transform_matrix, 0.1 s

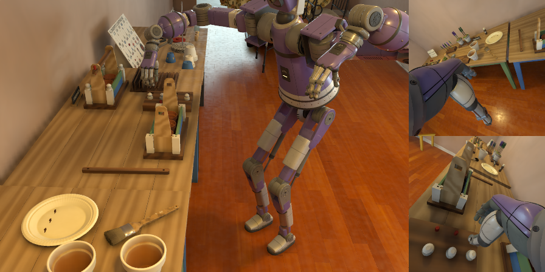R 491 -385 941, -7 8 -99, 77 64 0, 38, tips 15 21 124, 21 73 125, 4 73 125, -13 74 122. L 342 442 1192, 0 0 -100, -100 0 0, 96, tips 15 12 123, 21 -106 124, 4 -106 125, -13 -107 122. Base. Camera 1213 1106 1663, -48 -70 -53, -83 55 1
right matrix: -0.638 0.767 -0.067 0.491 0.762 0.642 0.081 -0.385 0.105 0.001 -0.994 0.941; gripper: 0.038; thumb: 0.015 0.021 0.124; index: 0.021 0.073 0.125; middle: 0.004 0.073 0.125; ring: -0.013 0.074 0.122
left matrix: 0.000 -1.000 -0.002 0.342 -1.000 0.000 -0.002 0.442 0.002 0.002 -1.000 1.192; gripper: 0.096; thumb: 0.015 0.012 0.123; index: 0.021 -0.106 0.124; middle: 0.004 -0.106 0.125; ring: -0.013 -0.107 0.122
base: 0.000 0.000 0.000

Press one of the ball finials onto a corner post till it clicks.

right matrix: -0.578 0.812 -0.077 0.489 0.806 0.583 0.101 -0.420 0.127 -0.003 -0.992 0.909; ring: -0.012 0.073 0.122
left matrix: 0.000 -1.000 -0.002 0.342 -1.000 0.000 -0.001 0.442 0.001 0.002 -1.000 1.192
